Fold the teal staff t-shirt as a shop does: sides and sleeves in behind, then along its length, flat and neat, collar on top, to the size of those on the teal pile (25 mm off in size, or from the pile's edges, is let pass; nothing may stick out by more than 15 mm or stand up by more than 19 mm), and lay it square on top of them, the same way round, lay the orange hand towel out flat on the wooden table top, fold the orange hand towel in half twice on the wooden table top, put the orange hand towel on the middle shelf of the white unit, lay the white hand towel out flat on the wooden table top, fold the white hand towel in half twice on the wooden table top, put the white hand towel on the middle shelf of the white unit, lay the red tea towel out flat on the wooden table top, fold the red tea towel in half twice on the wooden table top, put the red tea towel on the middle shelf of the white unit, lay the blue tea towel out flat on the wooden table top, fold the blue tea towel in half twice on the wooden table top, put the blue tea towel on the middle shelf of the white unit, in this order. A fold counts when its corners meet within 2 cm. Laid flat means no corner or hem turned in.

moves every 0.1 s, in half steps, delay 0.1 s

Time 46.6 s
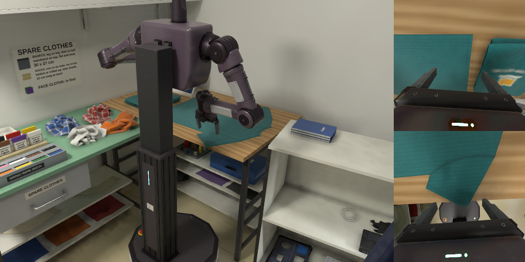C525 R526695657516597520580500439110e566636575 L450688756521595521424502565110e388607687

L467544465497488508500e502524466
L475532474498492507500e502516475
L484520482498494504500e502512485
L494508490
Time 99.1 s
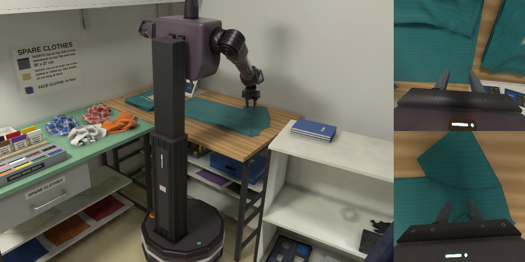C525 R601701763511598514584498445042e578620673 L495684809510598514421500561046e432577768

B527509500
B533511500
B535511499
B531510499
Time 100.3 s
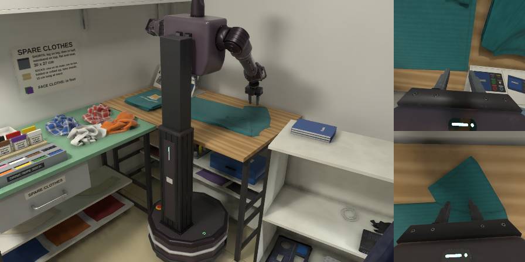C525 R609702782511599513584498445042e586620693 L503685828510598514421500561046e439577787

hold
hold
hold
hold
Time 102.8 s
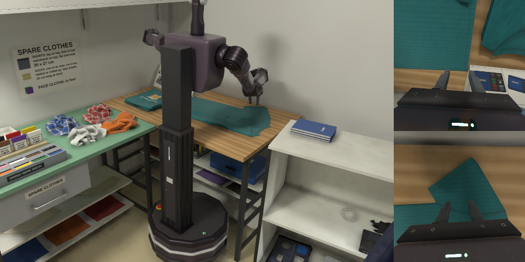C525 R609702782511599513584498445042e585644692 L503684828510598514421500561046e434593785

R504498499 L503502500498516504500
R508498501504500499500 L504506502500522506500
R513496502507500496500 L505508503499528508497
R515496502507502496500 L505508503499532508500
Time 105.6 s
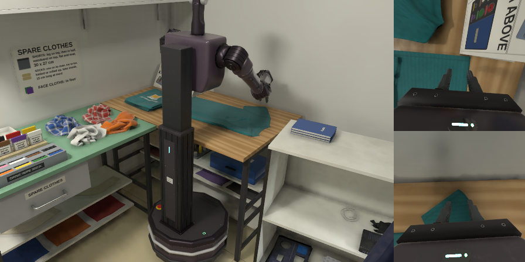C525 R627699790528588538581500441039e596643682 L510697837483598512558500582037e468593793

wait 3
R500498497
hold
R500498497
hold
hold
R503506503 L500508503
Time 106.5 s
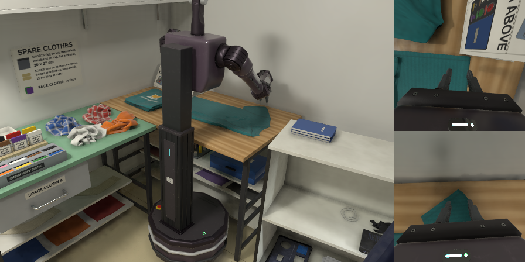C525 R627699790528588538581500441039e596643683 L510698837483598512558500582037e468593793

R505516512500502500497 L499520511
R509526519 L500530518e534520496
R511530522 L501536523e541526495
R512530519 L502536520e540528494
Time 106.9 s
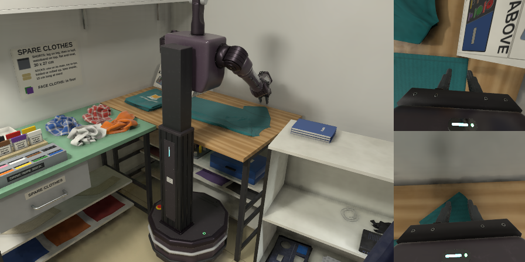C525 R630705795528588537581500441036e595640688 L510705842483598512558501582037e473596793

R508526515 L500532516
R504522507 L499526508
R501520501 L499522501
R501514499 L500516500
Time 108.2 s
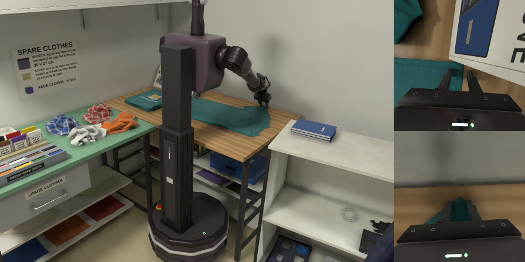C525 R631713798528588538581500441036e591636695 L511714845483598512558500582036e480604791

L496506493
R495506491500500500490 L495506491500500500486
L498506494
R498506491497500500490 L496506493500500500494
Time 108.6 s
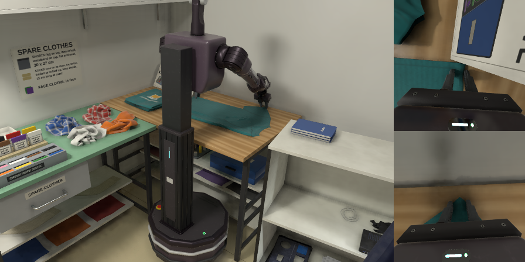C525 R630713797528588539581501441026e592637694 L510714844483598512558500582022e479603791

hold
R498506491499500501495 L496506496501500499496
L496506493
R498506491497500500494 L495506491501500501494
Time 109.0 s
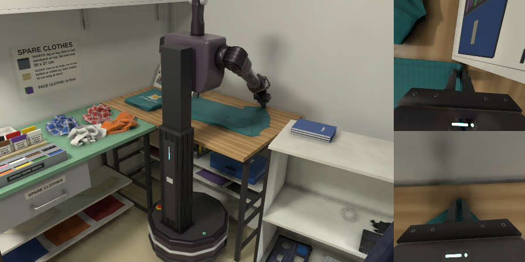C525 R630713797528588539581501441012e592637694 L510714843483598512558500582013e477603792

R496506490497500500494 L492506488500500500494
R495506488 L492506488500500500500
L494506490500500500495
L495506491
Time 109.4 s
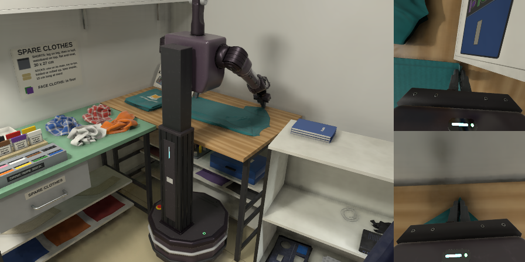C525 R629713797528588538581500441004e592638693 L509714842483598512558500582003e475602792

hold
hold
hold
hold
R497496487 L495502494
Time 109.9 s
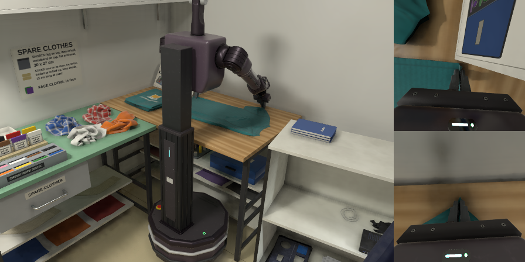C525 R629713796528588538581500441004e592638693 L509714842484598513558499582003e475602792

R491482481 L493498493501502501500
R486464478500500500500 L493494493504500499500
R483452475 L494488490504500496500
R479452470 L494482490504500496500
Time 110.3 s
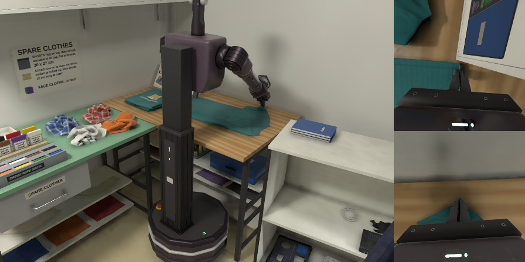C525 R627707793528588538581500441004e594643685 L508713841485598514558497581003e471600793

R478456469 L494482490507500496500
R479460468e506512473 L494484490509500495500e469498501
R478462466501500499500e505512472 L494486490507500493500e465502499
R475462463 L492486488507500493500e466500498
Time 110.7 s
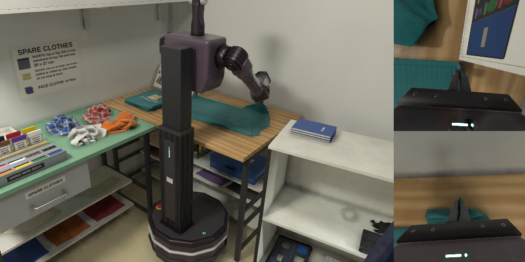C525 R621697785529588539581500441004e595647678 L506709839489597520558489581003e462599793

R473464460503500500500 L492486485509500495500
R473466460 L491486484509500495500
R473470457501500499500 L492486485507500493500
R474470459 L492488485507500493500
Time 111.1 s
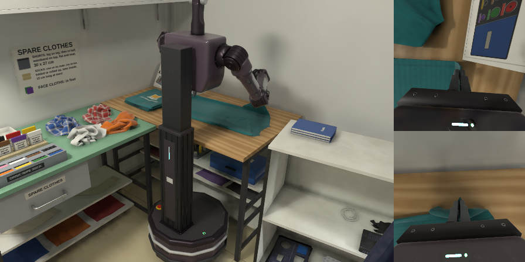C525 R615689776529587540581500441004e592652670 L504707836493596526557482580003e454597792

R473472460501500499500 L492488485510500494500
R471470459503500497500 L491486487510500494500
R470468457504500496500 L491486487510500494500
R470468457506500498500 L492486485509500492500
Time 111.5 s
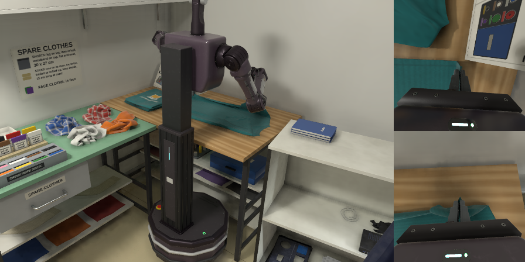C525 R609683767531585543581500441004e587657663 L503704834498594533556473578003e446596790

R471472456506500498500 L492486485509500492500
R471476456504500496500 L492488485510500494500
R471480456504500496500 L492492485510500494500
R473488457504500496500e489512470 L492494485510500494500
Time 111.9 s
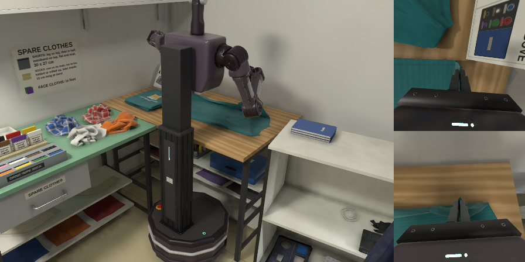C525 R602678758533582546581500441004e581661655 L501702831503592540554465576003e439595788

R475498460504500496500e509504462 L491498487510500494500
R475510463504500496500e541486447 L492502488509500492500
R474520464506500498500 L494504487509500492500
R477532465507500496500 L492508485510500494500
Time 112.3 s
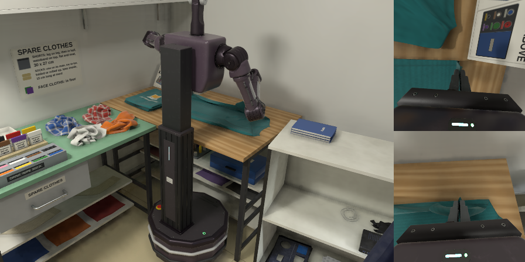C525 R597680751536580549581500441004e589659643 L499703829508589545552458574003e433596785

R477540465507500496500 L492510485510502494500
R477544465507500496500 L494510487507500493500
R475546466507500496500e579418486 L492510488507500493500
R478546466504500496500e557434498 L491510490510500494500
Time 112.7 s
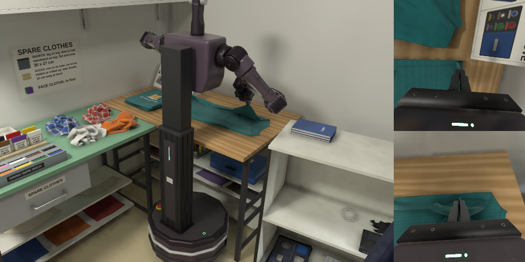C525 R591691743539575553580500441004e611640636 L497706826512585552550450571003e429597783

R477542465504498496500e542446514 L491510487510500494500e485512489
R475538463507498496500e535454530 L494508487509500492500e484512488
R475540463507500496500e530464549 L492508488507500493500e487510488
R477540465507500496500 L494508490509500495500e489508494
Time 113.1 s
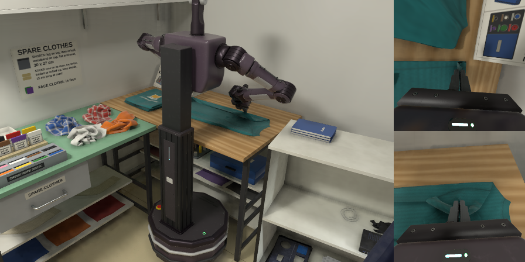C525 R586699736541572557581500441004e619629642 L496708824516581557547443567003e425599780

R478540463504500496500 L494508487509502495500e493510493
R478540463504502496500 L494508487509500495500e492508494
R477540465506502495500e482524561 L492508488507500493500e493510495
R482530471504500496500e475536533 L493506493506500495500e496510496
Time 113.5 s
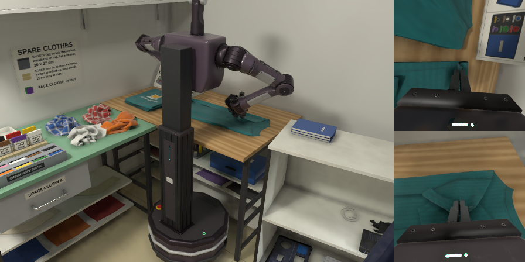C525 R582707731543568559581500441004e619628658 L495710822519577561545438564003e423601779

R486522475503500497500e480532510 L495502494504500496500e497508497
Re487520501 L498500494504500499500
R498504494
hold
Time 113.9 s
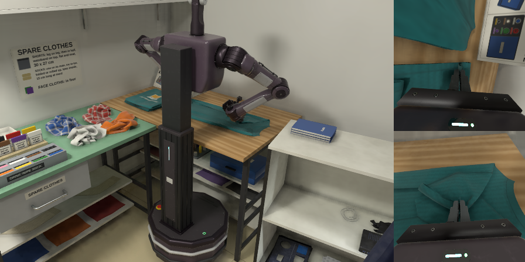C525 R580710728544567560581500441004e616633659 L494711821520575563544436562003e423602778

hold
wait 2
L501498499
hold
hold
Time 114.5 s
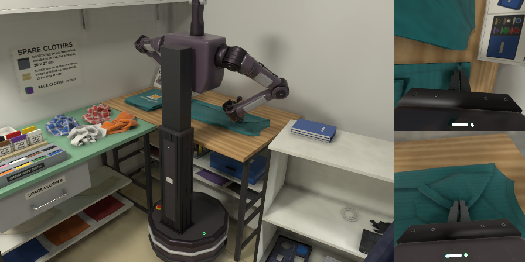C525 R580710728544567560581500441004e616633659 L494711821520575563545436562003e423602778

hold
hold
R498500494
R495500491e495508491 L499498496
R492500488e492514488 L496498493
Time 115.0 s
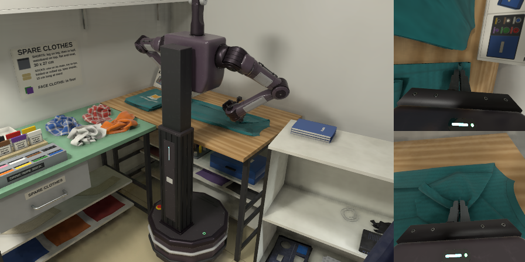C525 R580710727544567560581500441004e615634659 L494711821520575563544436562003e423602778

R491500484e492514491 L496498490
R491498484e492512494 L496498490
R490500485e491514492 L495498491
R491500487e492514491 L496498493
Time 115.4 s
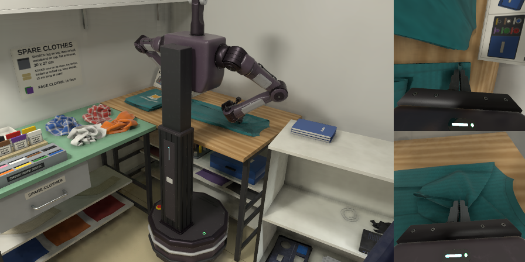C525 R578710724544567560581500441004e614637657 L493711820520575563545436562003e422602777

R494500490e494512490 L498498494
R498498494e496506493
hold
hold
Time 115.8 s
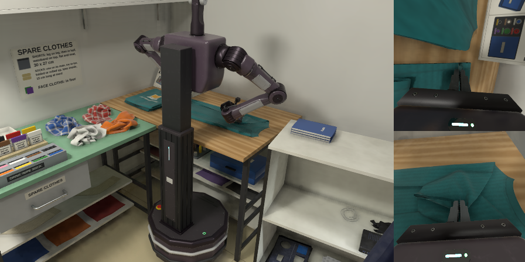C525 R577710724544567560581500441004e613639656 L493711820520575563545436562003e422602777

hold
R497500497500500500518 L500496497500500500515
R499500496500500500532 L499494496500500500519
L498494494
R499498496 L496494493
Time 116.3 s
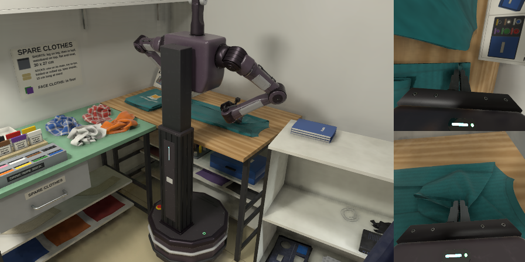C525 R577710724544567560581500441013e612639656 L492710819520575563545436563003e421602777

R495494494499500501500 L494492490500500500500
R492492491497500503500e501500486 L491490487499500501500
R492486488494500505500e501498477 L487488482497500503500
R491482487493500507500e506496476 L484484479496500504500
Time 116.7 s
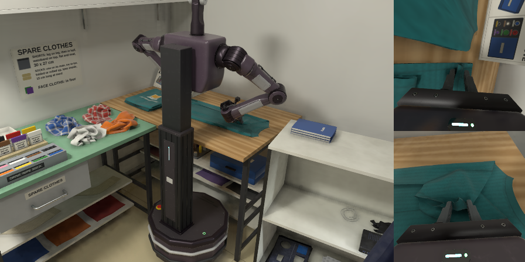C525 R576708722542570558581500441036e613639653 L490708816519577561545438564022e419600775

R492482488493500507500e506496476 L487482479493500504500
R495482491491500508500e506490471 L488480484493500504504
R496480498488502511500e511484455 L491482487491500508500
R497480503485504513503 L495482488488500511508
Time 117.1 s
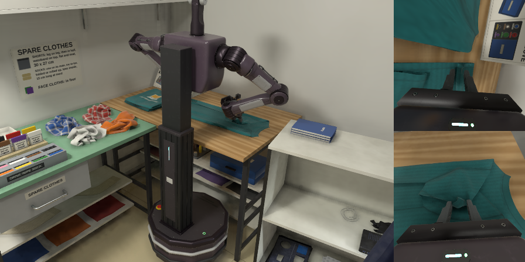C525 R575704721538576552580500441036e615637647 L488705813516581557548443567022e415598772

R495480507485504513500 L498482491487500509500
R500482506487502512500 L498484491490500506500
R498484507490502509500 L498486491491500508500
R501486504490502509500 L498484491491500508504
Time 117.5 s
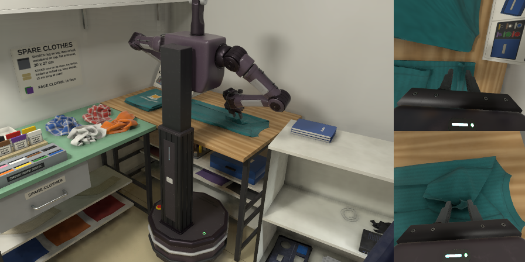C525 R575701723533584543579501438039e607642629 L487701812511586550551452571030e415597772

R502482514488502511500 L501484492488500508500
R507480517484504512500 L501480492487500509500
R513478526484506515503 L502476490485500510504
R514476533482506516500 L503472489484500512500
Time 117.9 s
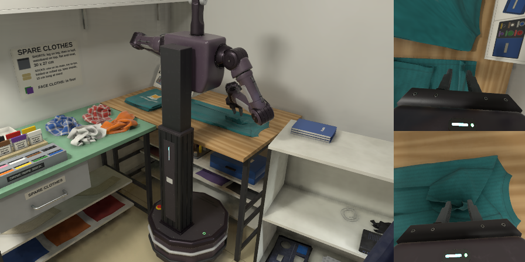C525 R575697728525592532577501437042e582658623 L487697810505591541554463575038e417596774

R512474535481506514500 L505474490485498513500
R509476532485504513500 L506478492488498511500
R506484522491502508500 L505484493493500507500
R502492506497502503500
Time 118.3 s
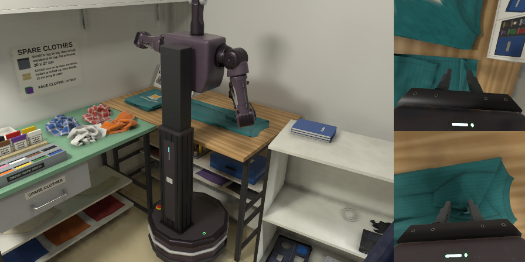C525 R577692735516597520575501434042e570665637 L488693809498594533556474579038e422596778

L499496496499500501503
L499498496500500500500
hold
R500500500
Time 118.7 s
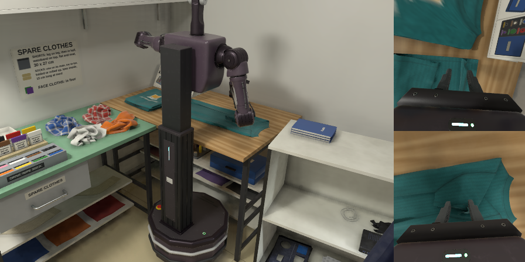C525 R577692734516597520575501434042e570665637 L488692809498595533556474579038e422596778

L501498499
hold
hold
hold
R504504499496500504500 L509502510496502498494
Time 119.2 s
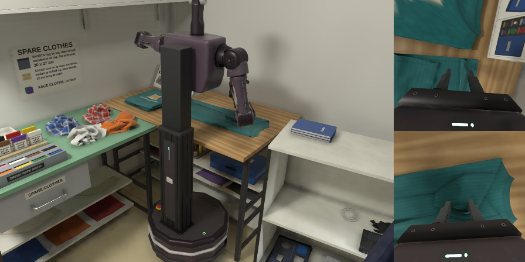C525 R577692735516597520575501434042e570665637 L488692809498595533556474579041e422596778

R506510500491502508500 L520508525490502495483
R504516504485504513500 L529516539486502491500
R505520503482504516500e459508544 L530520543485504489500
R503514500488502511500e460506530 L518512527489504494500
